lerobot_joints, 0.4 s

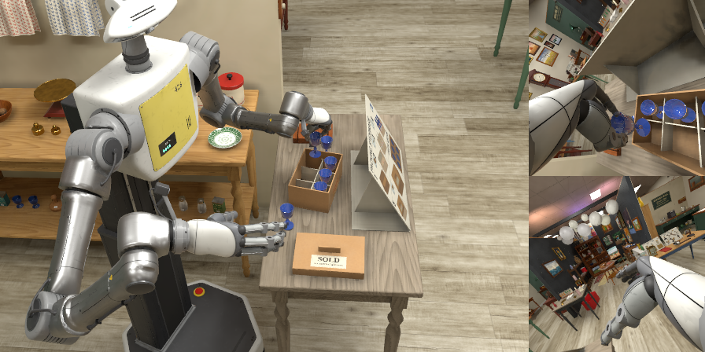R joints 15 57 22 115 -89 62 -127, 530 -292 1411, 22 88 -43, 98 -17 14, 104, tips 9 -10 133, 25 112 135, 7 113 135, -11 113 131. L joints -17 28 -4 131 -15 -105 48, 326 500 998, -26 20 -94, -63 -78 1, 24, tips 14 -22 134, 16 -75 135, 7 -48 68, -11 -47 60. Torso joints 918. Base. Camera 948 -977 2238, -37 65 -66, 89 45 -6
{"right_j1.pos": 14.8, "right_j2.pos": 57.3, "right_j3.pos": 22.3, "right_j4.pos": 115.4, "right_j5.pos": -88.7, "right_j6.pos": 62.3, "right_j7.pos": -127.2, "right_grip.pos": 100, "right_thumb_x.pos": 8.8, "right_thumb_y.pos": -10.0, "right_thumb_z.pos": 133.1, "right_index_x.pos": 24.9, "right_index_y.pos": 112.2, "right_index_z.pos": 134.9, "right_middle_x.pos": 6.5, "right_middle_y.pos": 112.7, "right_middle_z.pos": 135.3, "right_ring_x.pos": -11.4, "right_ring_y.pos": 113.1, "right_ring_z.pos": 131.4, "left_j1.pos": -16.7, "left_j2.pos": 27.7, "left_j3.pos": -3.6, "left_j4.pos": 130.9, "left_j5.pos": -14.9, "left_j6.pos": -105.5, "left_j7.pos": 48.1, "left_grip.pos": 23, "left_thumb_x.pos": 13.8, "left_thumb_y.pos": -21.7, "left_thumb_z.pos": 133.9, "left_index_x.pos": 15.9, "left_index_y.pos": -74.7, "left_index_z.pos": 135.2, "left_middle_x.pos": 6.8, "left_middle_y.pos": -48.2, "left_middle_z.pos": 67.8, "left_ring_x.pos": -11.1, "left_ring_y.pos": -47.0, "left_ring_z.pos": 60.2, "t1.pos": 918.3, "forward.pos": 0.0, "left.pos": 0.0, "turn_left.pos": 0.0}

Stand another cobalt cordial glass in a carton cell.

{"right_j1.pos": 14.9, "right_j2.pos": 57.3, "right_j3.pos": 22.2, "right_j4.pos": 115.4, "right_j5.pos": -88.8, "right_j6.pos": 62.3, "right_j7.pos": -127.2, "right_grip.pos": 100, "right_thumb_x.pos": 8.8, "right_thumb_y.pos": -9.9, "right_thumb_z.pos": 133.1, "right_index_x.pos": 24.9, "right_index_y.pos": 112.2, "right_index_z.pos": 134.9, "right_middle_x.pos": 6.5, "right_middle_y.pos": 112.7, "right_middle_z.pos": 135.4, "right_ring_x.pos": -11.4, "right_ring_y.pos": 113.0, "right_ring_z.pos": 131.4, "left_j1.pos": -18.9, "left_j2.pos": 27.3, "left_j3.pos": -3.2, "left_j4.pos": 131.4, "left_j5.pos": -16.2, "left_j6.pos": -105.1, "left_j7.pos": 49.3, "left_grip.pos": 8, "left_thumb_x.pos": 12.8, "left_thumb_y.pos": -36.7, "left_thumb_z.pos": 130.9, "left_index_x.pos": 17.9, "left_index_y.pos": -60.0, "left_index_z.pos": 131.5, "left_middle_x.pos": 6.8, "left_middle_y.pos": -47.5, "left_middle_z.pos": 68.3, "left_ring_x.pos": -11.1, "left_ring_y.pos": -46.4, "left_ring_z.pos": 60.3, "t1.pos": 918.4, "forward.pos": 0.0, "left.pos": 0.0, "turn_left.pos": 0.0}
